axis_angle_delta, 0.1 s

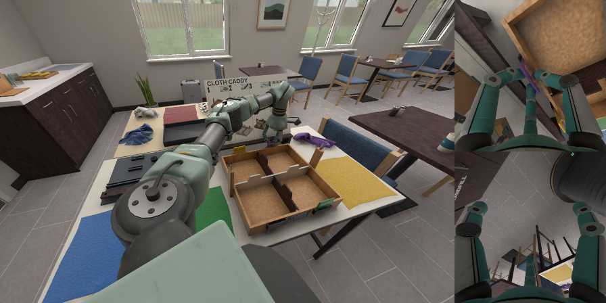R 335 -408 241, 0 0 -100, 0 100 0, 142, tips 0 -82 147, 71 41 147, -71 41 147. L 592 478 88, 0 -3 -100, -25 -97 3, 20, tips 0 17 147, 16 -8 146, -17 -8 146. Base. Head 58 40. Camera 69 71 546, 40 65 -64, 85 -53 0

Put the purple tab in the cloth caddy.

right position: 0.0 0.0 0.0; rotation: -0.82 -0.57 -0.05 0.1
left position: 0.0 0.2 0.0; rotation: -0.15 0.64 0.75 0.1; gripper: 2.3; thumb: 0.0 0.0 0.0; index: 0.1 -0.5 0.3; middle: 0.2 -0.4 0.2
base: 0.0 0.0 0.0
